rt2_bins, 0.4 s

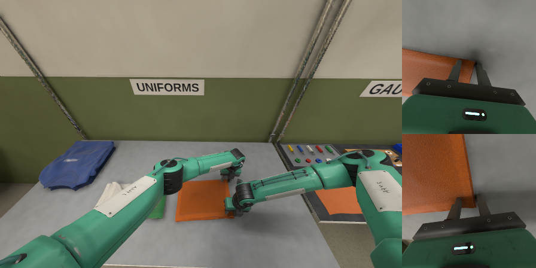R 407 -155 816, 4 13 -99, 0 -99 -13, 37. L 587 -154 816, -3 14 -99, 1 -99 -14, 37. Base. Head 0 40. Camera 139 -2 1561, 77 0 -64, 0 -100 0

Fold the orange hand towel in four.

0 128 130 128 128 128 128 180 128 129 128 129 128 128 179 128 128 128 128 128
